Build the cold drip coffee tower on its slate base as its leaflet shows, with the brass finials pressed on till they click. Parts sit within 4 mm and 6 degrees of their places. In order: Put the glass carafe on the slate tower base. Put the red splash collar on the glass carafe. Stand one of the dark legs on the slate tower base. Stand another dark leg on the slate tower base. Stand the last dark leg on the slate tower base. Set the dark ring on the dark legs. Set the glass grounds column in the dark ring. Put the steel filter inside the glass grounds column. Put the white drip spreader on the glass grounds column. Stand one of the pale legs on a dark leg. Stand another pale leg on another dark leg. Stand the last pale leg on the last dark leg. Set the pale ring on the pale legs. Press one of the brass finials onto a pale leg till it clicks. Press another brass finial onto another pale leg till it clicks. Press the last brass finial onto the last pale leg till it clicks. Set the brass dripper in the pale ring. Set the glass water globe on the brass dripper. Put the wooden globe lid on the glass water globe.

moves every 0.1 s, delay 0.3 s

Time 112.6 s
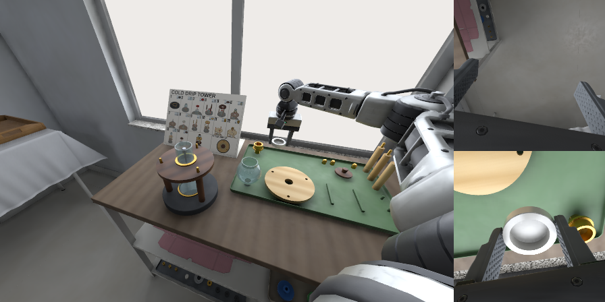C535 R555586382504599514404500527056e594532315 L411504247501600500436501423110e404483184 E469535

R454480480
R454479481
R455479481e473486510
R455479480e471484509
R455479480e469486508
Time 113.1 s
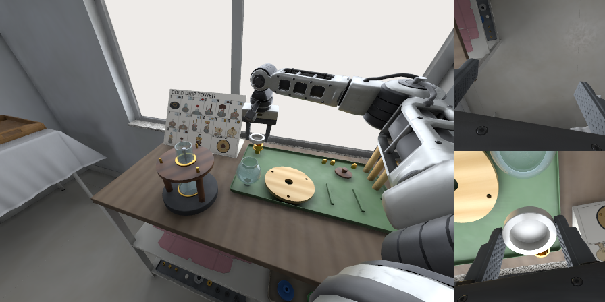C535 R530575371504599514404500527056e585526320 L411504247501600500436501423110e404483184 E469535

R454480481e466487507
R454480481e464486505
R454481480
R454486480
R454491480
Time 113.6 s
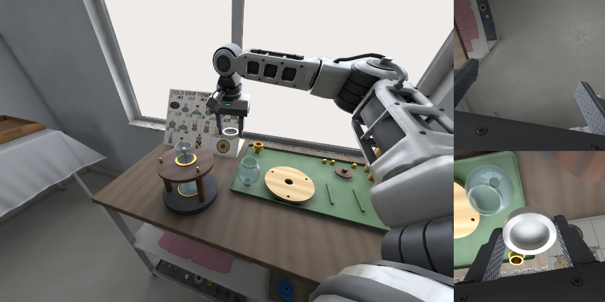C535 R505564361504599514404500527056e568519325 L411504247501600500436501423110e404483184 E469535

R458497482
R464502485e469496497
R473505489
R482504492
R490502496
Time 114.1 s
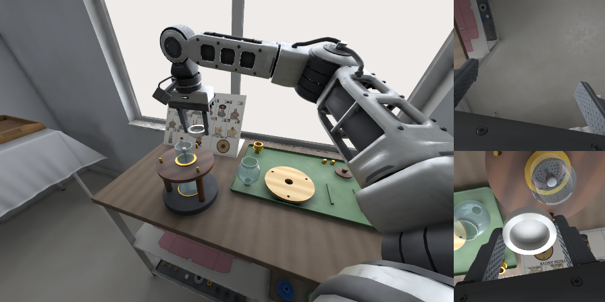C535 R480557350504599513404500527056e547514325 L411504247501600500436501423110e405483184 E469535

hold
R500500500
hold
R501501500
R500506499
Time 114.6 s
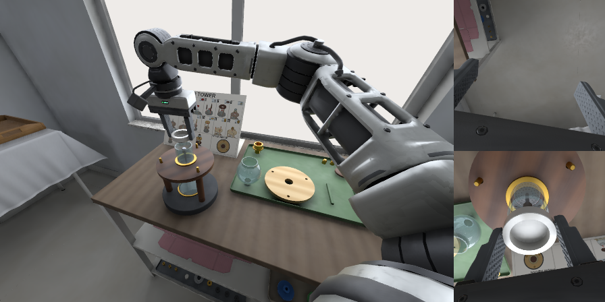C535 R471559347504599514404500527056e539513325 L411504247501600500436501423110e405483184 E469535

R500511499
R500511499
R500508500
R500507500
R500507500
R500505500
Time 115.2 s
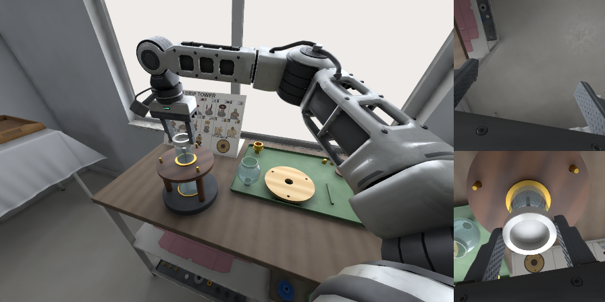C535 R471562346504599514404500527056e540515325 L411504247501600500436501423110e405483184 E469535

R500503500
hold
hold
R500500500500500500517
hold
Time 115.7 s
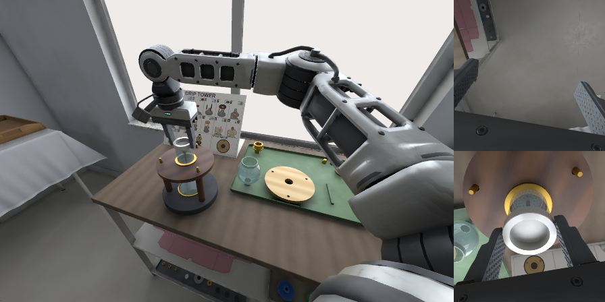C535 R471565346504599514404500527056e540517326 L411504247501600500436501423110e405483184 E469535

hold
hold
R500499500
R500491500
R503483500
R518478501
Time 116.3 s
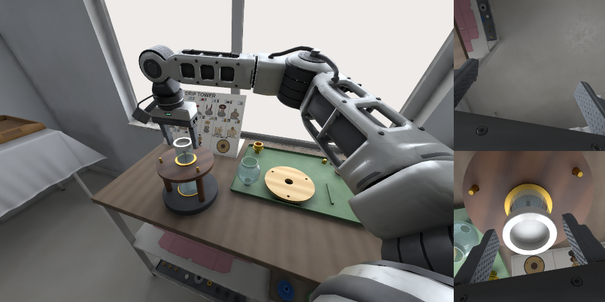C535 R471565346504599514404500527073e540517326 L411504247501600500436501423110e405483184 E469535

R536480502500499500500e534490500
R548488503e546495500
R553497502500499500469e550503499
R555502503e552508496
R555504503499499499500e551509492
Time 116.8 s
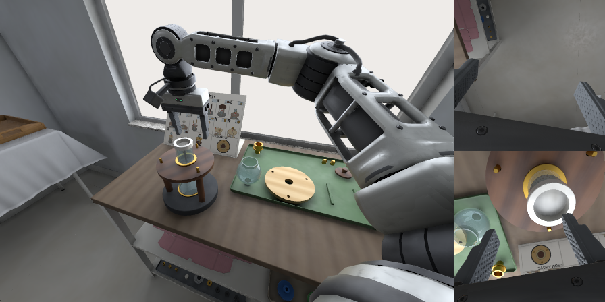C535 R482557347503599514403499526073e547513325 L411504247501600500436501423110e404483184 E469535

R555505503499498499500e548510489
R554505503e549512485
R554505503500499500500
R554505502500499500500
R554505502
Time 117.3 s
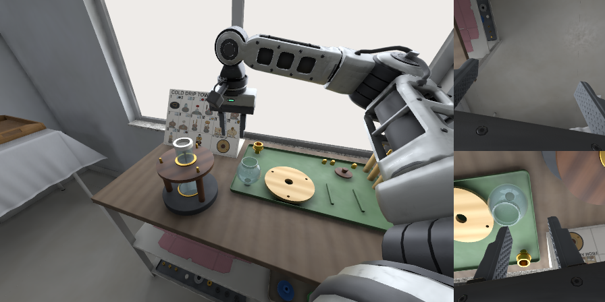C535 R512558348503599514403500524042e575517322 L411504247501600500436501423110e404483184 E469535

R554505503500499499500
R554505503
R554505503500499499500
R555505503500498500500
R554506503
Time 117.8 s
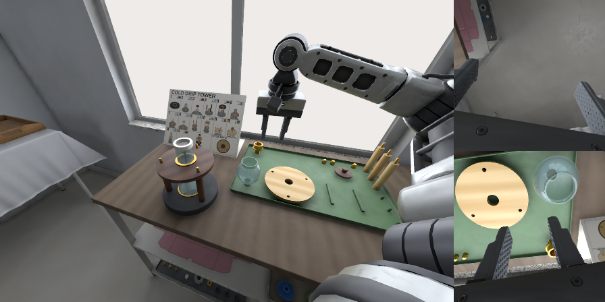C535 R541561349503599514402499522042e599526310 L411504247501600500436501423110e404483184 E469535

R554506502499499499500
R554505503
R554505503500499499500
R555505503e511514477
R555505503500499500500e508516481
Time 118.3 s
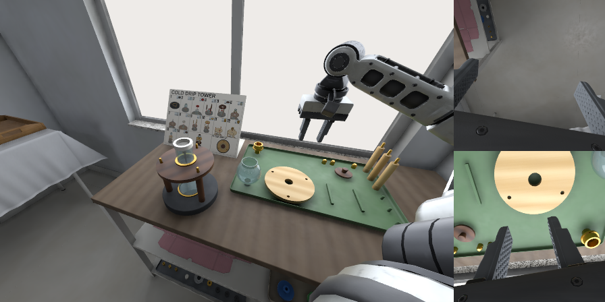C535 R571564351502599513402500519042e613536295 L411504247501600500436501423110e404483184 E469535

R554505503500498500500e506512485
R554506503
R554505503500499499500
R554505503
R554505503501499499500
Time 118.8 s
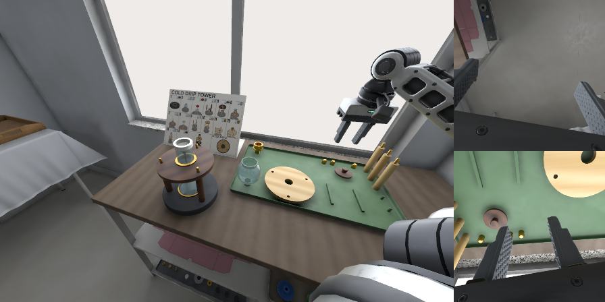C535 R601567352501599513401499517042e619543283 L411504247501600500436501423110e404483184 E469535

R554505503501499499500
R553505504500499499500
R549504504500499499500
R544503503501499499500
R535503503501499499500
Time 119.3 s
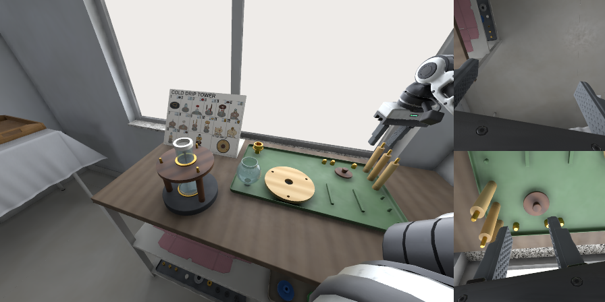C534 R630570353501599513401499515042e620543280 L411504247501600500436501423110e404483184 E469535

R525502503
R513500503
hold
hold
R500500501
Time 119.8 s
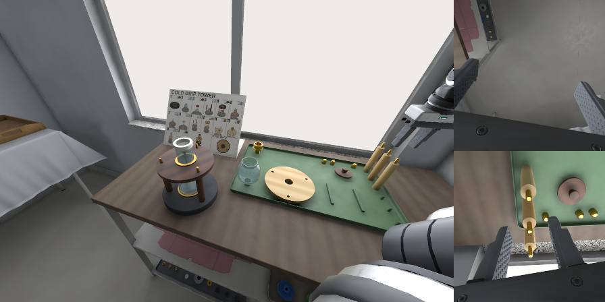C535 R650572354501599514401499513042e618540285 L411504247501600500436501423110e404483184 E469535

hold
hold
R501510507
R502520513
R502527514
R502530512
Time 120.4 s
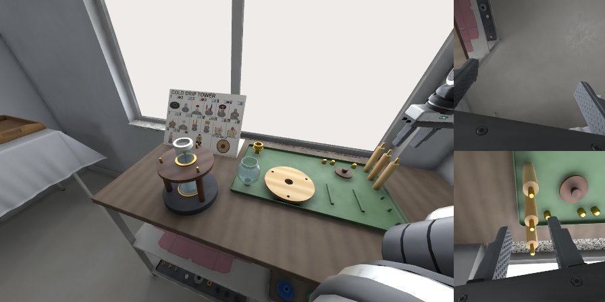C535 R650571354502599514401500513042e618539286 L411504247501600500436501423110e404483184 E469535

R502532508
R501530505
R500525503
R500518503
R500511502
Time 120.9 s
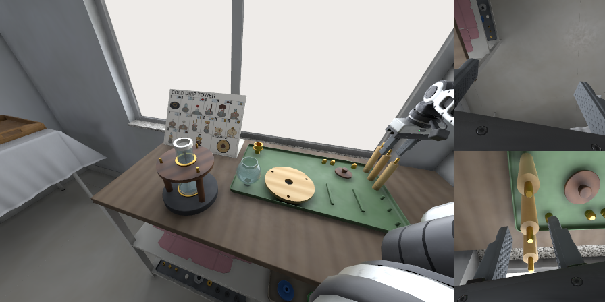C534 R651586361502599514401500513042e616538290 L411504247501600500436501423110e404483184 E469535

R500507501
hold
hold
hold
R500500500500500500468
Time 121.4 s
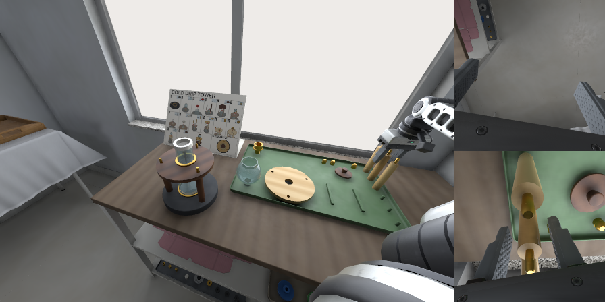C535 R651595362502599514401500514042e615538291 L411504247501600500436501423110e404483184 E469535

hold
hold
hold
R500495500
R500487500
